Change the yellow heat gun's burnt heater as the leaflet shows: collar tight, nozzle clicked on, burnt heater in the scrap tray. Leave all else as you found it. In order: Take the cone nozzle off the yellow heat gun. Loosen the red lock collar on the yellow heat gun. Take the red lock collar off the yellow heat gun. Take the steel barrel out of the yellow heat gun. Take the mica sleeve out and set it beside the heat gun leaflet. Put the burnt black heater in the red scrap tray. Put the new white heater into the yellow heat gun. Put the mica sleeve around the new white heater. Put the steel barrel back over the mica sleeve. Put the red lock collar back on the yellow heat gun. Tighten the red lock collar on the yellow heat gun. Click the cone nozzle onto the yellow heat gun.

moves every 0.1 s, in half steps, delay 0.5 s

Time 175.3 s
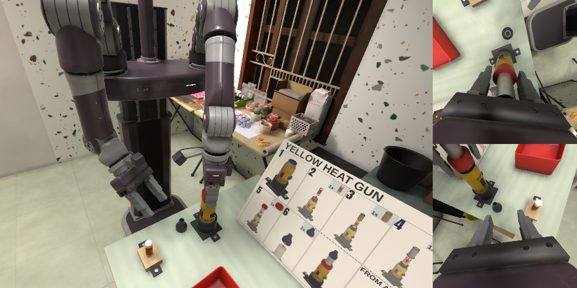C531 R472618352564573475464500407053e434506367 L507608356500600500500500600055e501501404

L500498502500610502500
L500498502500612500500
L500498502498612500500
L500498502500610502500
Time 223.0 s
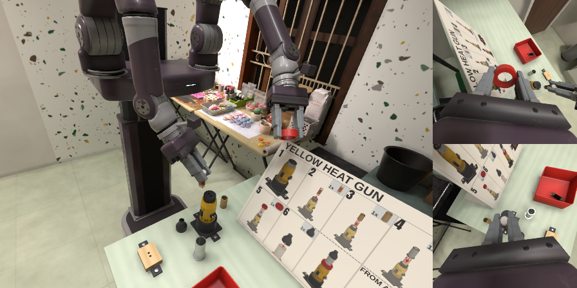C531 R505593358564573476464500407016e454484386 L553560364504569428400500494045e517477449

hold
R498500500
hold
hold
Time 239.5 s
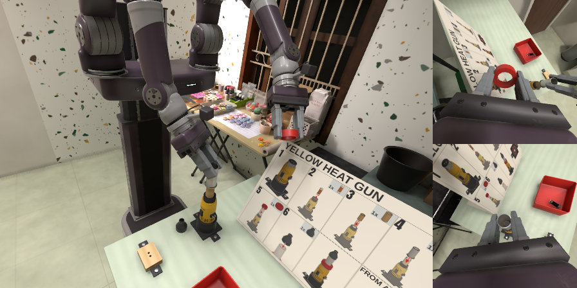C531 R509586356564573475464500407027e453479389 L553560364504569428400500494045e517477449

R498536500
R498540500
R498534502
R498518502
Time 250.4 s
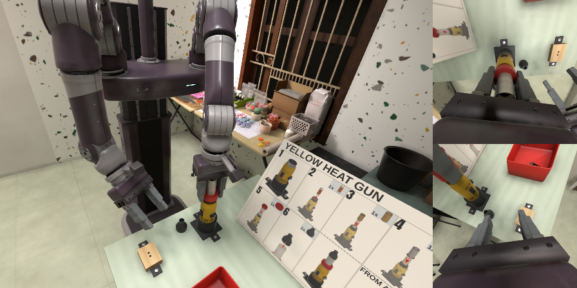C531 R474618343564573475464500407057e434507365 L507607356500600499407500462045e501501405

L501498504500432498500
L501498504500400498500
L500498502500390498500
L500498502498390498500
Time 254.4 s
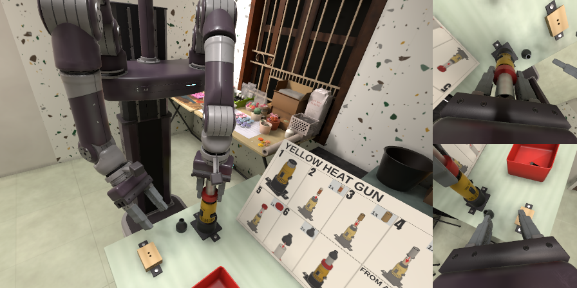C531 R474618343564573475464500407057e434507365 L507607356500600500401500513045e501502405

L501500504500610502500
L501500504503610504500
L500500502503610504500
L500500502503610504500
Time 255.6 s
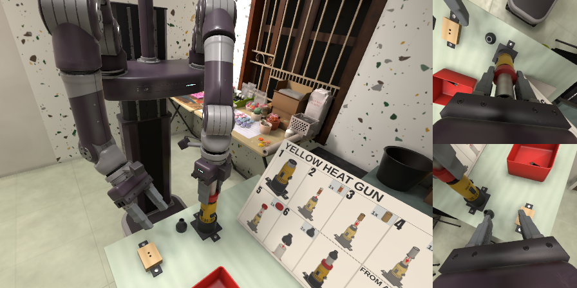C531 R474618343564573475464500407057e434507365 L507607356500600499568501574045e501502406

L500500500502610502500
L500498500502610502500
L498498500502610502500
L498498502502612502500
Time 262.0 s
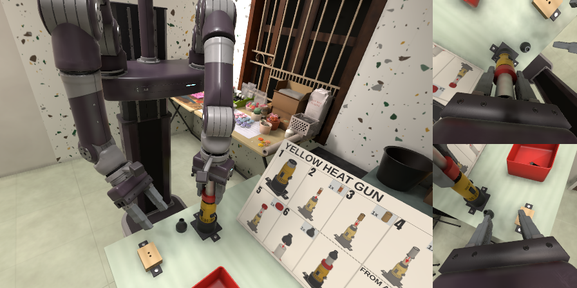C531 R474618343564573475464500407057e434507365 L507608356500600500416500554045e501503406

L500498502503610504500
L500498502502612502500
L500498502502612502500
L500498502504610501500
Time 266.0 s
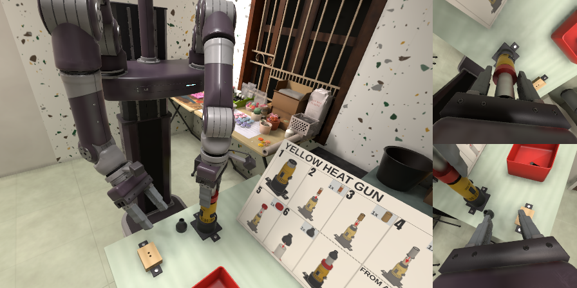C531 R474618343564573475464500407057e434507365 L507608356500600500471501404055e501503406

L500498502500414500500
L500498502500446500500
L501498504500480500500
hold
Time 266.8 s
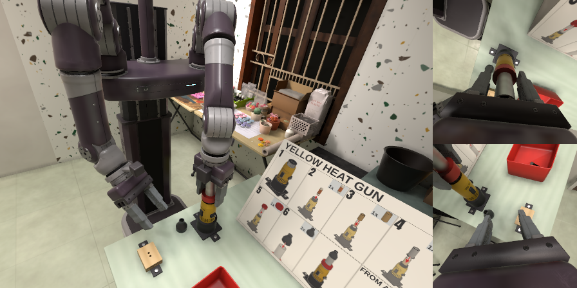C531 R474618343564573475464500407057e434507365 L507608356500600500579500439055e501503406

L500498502500506500490
L500498502500540500490
L500498502498576500500
L500498502500594502500
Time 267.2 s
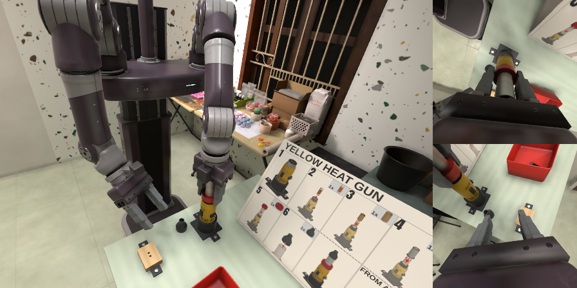C531 R474618343564573475464500407057e434507365 L507608356500600501579500439045e501503406

L500498502500598502500
L500498502500598502500
L500498502500598502500
L500498502500598502500
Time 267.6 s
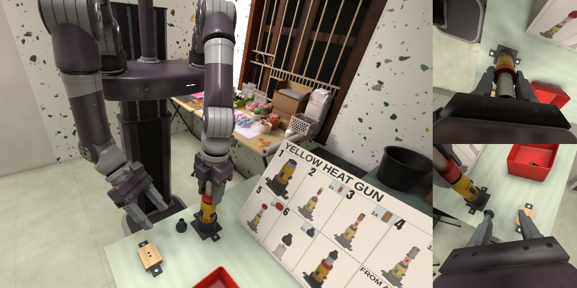C531 R474618343564573475464500407057e434507365 L507608356500600500559500419045e501503406

L500498502502598502500
L500498502502598502500
L500498502502592502500
L500498502502558502500
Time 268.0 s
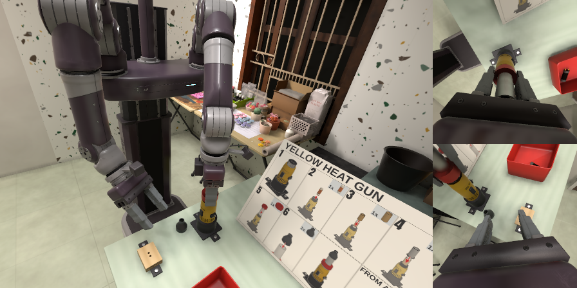C531 R474618343564573475464500407057e434507365 L507608356501600500499500400045e501503406

L500498502502528502490
L500498502502510500490
L500498502500506500490
hold
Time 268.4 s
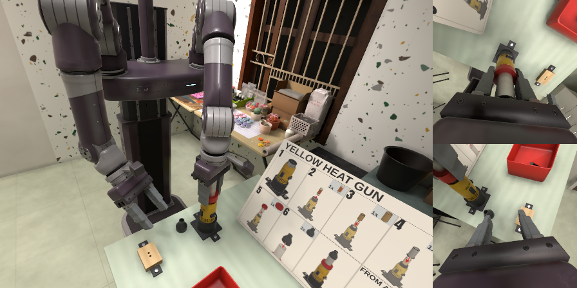C531 R474618343564573475464500407057e434507365 L507608356501600499434500424046e501503406

hold
L500498502500504500523
hold
hold
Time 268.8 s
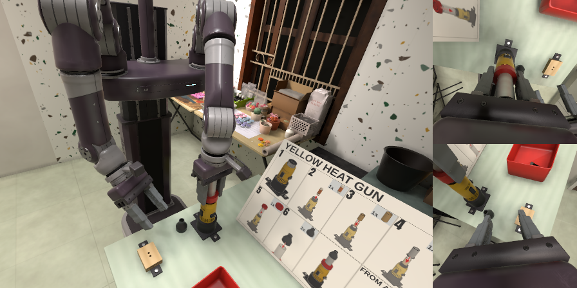C531 R474618343564573475464500407057e434507365 L507608356500600500423500436046e501503406

hold
hold
hold
R525502521 L501464504
R550506537 L500426502
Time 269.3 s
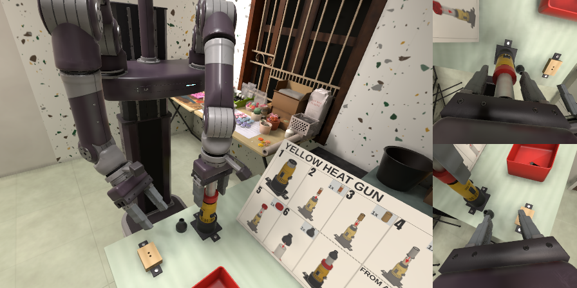C531 R474618343564573475464500407057e434507365 L507608355500600500422500437069e501503406

R561514548 L500404502
R559524546 L503400504497498496506
R541530535 L513406504492494489500
R521528519 L525418505485490482505
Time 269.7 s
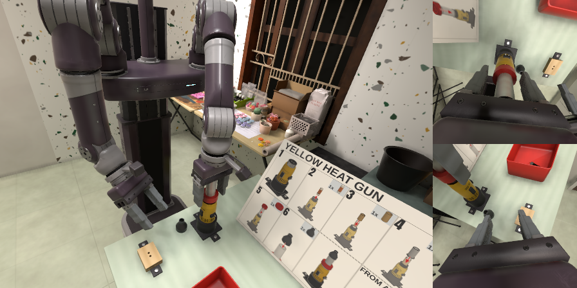C531 R476618345564573475464500407057e436507366 L507606356500600500422500438069e501501406

R507518507 L544428510481488478500
R501506504 L561434516481486476505
L578442523481486476500
L589448528480486475505
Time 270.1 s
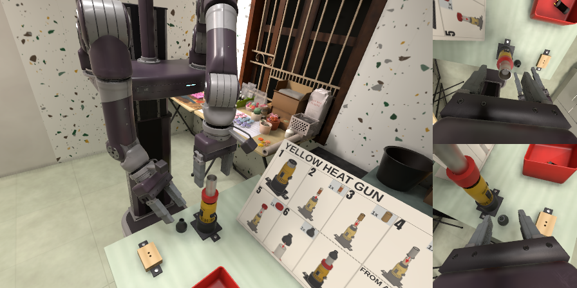C531 R487622353564573475464500407057e446510371 L508588356502600498422500437075e501490410

L595456531480486475500
L598464533481486476503
L599470532479486477500
L599474532478486475500
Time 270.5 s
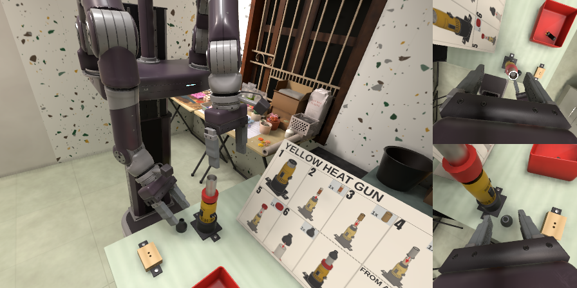C531 R488626354564573475464500407057e449514372 L518573358518597485429503430086e500476419

L600478534480486475500
L600482534480486475500
L595484531478486475500
L583486529481488476500
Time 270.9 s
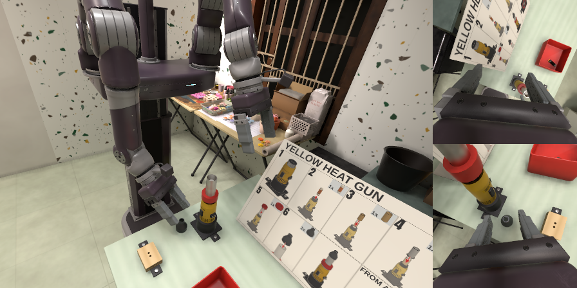C531 R488626354564573475464500407057e449514372 L538565364536590474437503423094e504468429

L549492519488492486500
L518496510
hold
hold
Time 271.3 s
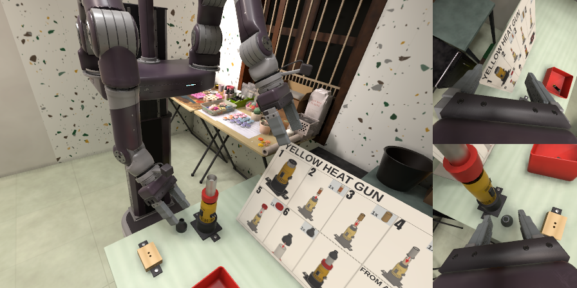C531 R488626354564573475464500407057e449514372 L559561371554577466445502416094e509469437

hold
hold
R508522499
R516544496
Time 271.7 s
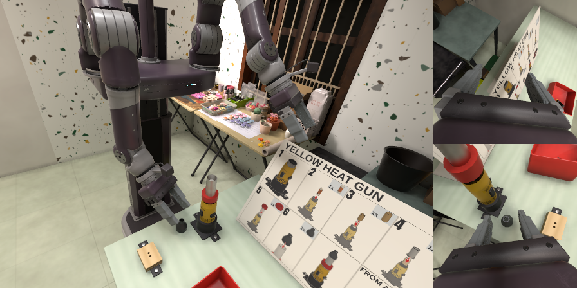C531 R488626354564573475464500407057e449514372 L568560374562570464449500414094e511474442

R514552496
R506544497
R500526500
hold
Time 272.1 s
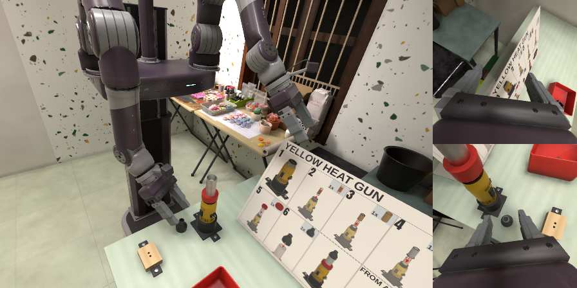C531 R488626354564573475464500407057e449514372 L568560374562570464449500414094e511474442

hold
R498498502500500500460
R500498502500500500460
R500498500500500500461
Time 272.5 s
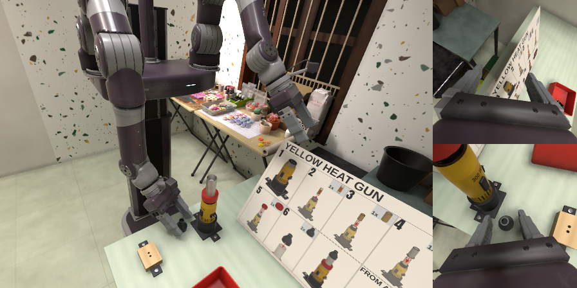C531 R491637353564573475464500407057e451524372 L568560374562570464449500414094e511474442

hold
hold
hold
hold
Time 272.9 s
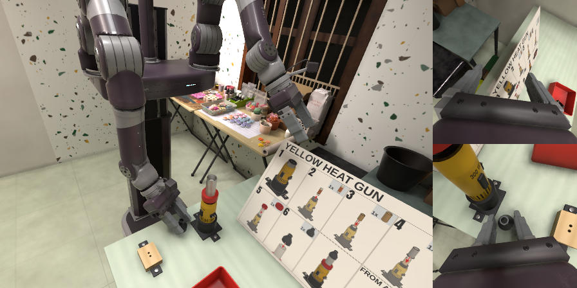C531 R491637353564573475464500407033e451526372 L568560374562570464449500414094e510474442

R500464502
R500426502
R501404504
R503398506
R505394507
R507394509
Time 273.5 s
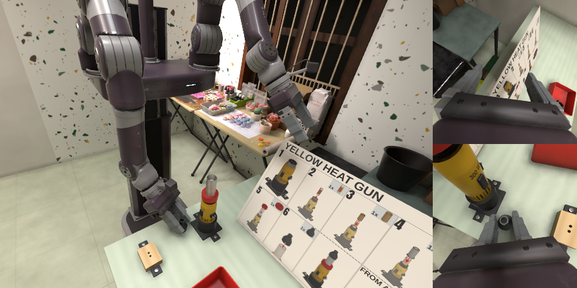C531 R491637353564573475464500407032e451526372 L568560374562570464449500414094e511474442

R510394511
R514396514
R521402519
R525414523
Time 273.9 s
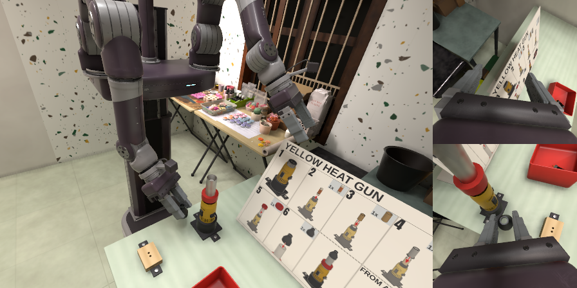C531 R491619353563573475463499407032e450508374 L568560374562570464449500414094e511474442

R530442524
R531470520
R520488511
L500498500
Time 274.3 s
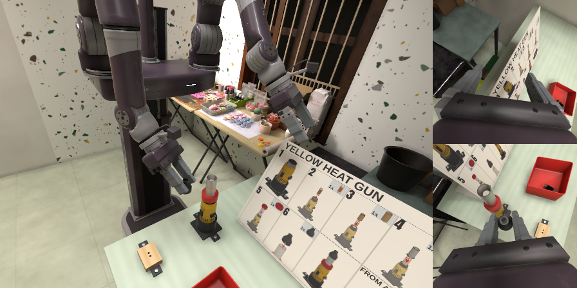C531 R493597355564573475463500407032e447486382 L568560374562570464449500414094e511474442

R500498502
hold
hold
hold
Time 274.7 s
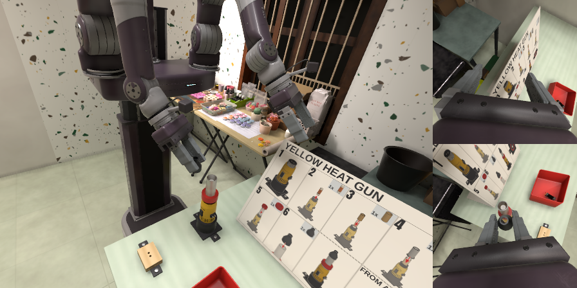C531 R499584360564573475464500407032e447476390 L568560374562570464449500414094e511474442

hold
hold
R498498502
R500498502
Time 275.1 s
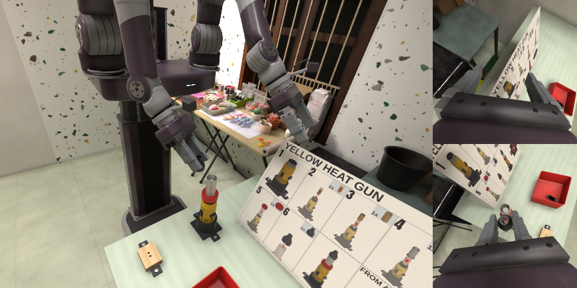C531 R500584360564573475464500407032e448476391 L568560374562570464449500414094e511474442

R521500493
R544502482
R546508481
R535514487
R517516494
R504512499
R496510503
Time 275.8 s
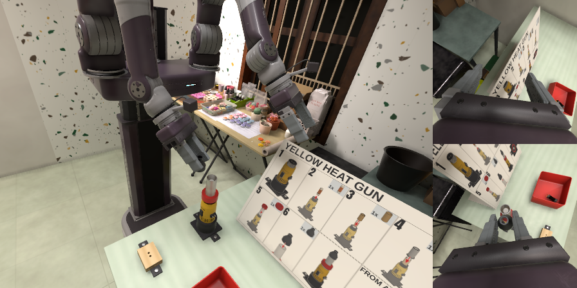C531 R502584359564573475464500407032e449476390 L568560374562570464449500414094e511474442

R496508503
R498506502
hold
R498502502
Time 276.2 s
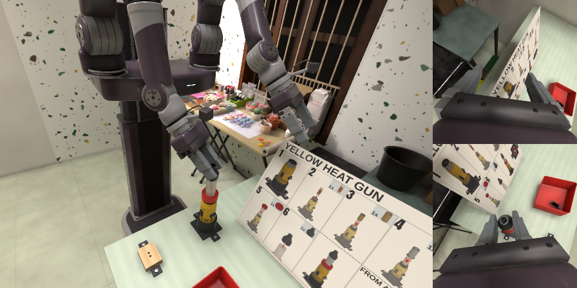C531 R509587356564573476464500407032e453480388 L569560374562570464449500414094e511474442

hold
hold
R498506502
R498512502
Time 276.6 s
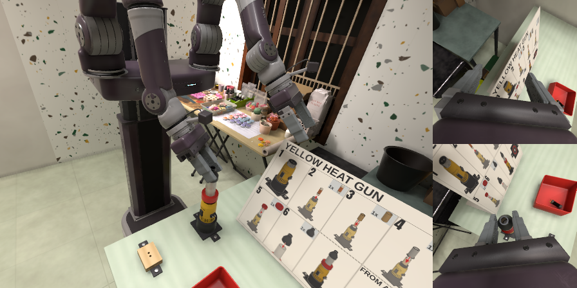C531 R509589356564573475464500407032e454482388 L568560374562570464449500414094e511474442

R498516502
R498516502
R498520502
R498524502
R498518502
hold
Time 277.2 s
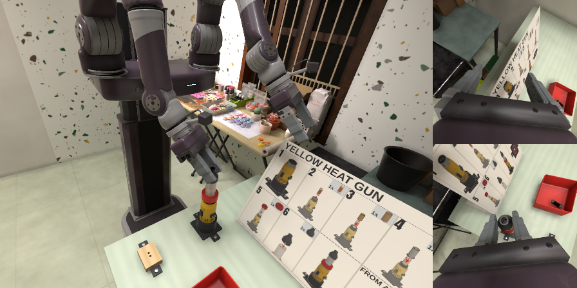C531 R509590356564572475464500407032e454483387 L568560374562570464449500414094e511474442

hold
hold
R498512502
R498506502
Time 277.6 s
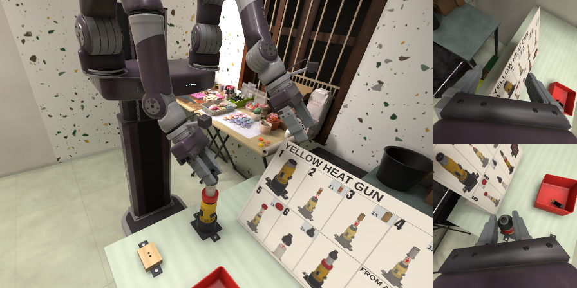C531 R509591356565572475464500407033e455484387 L568560374562570464449500414094e511474442

R498500502
R498496502
hold
hold
R498496502500500500527
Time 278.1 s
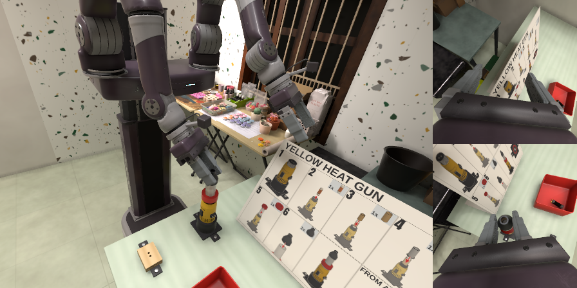C531 R509591356565572475464500407032e455484387 L568560374562570464449500414094e511474442

hold
hold
R498498502
R494494503500500500517
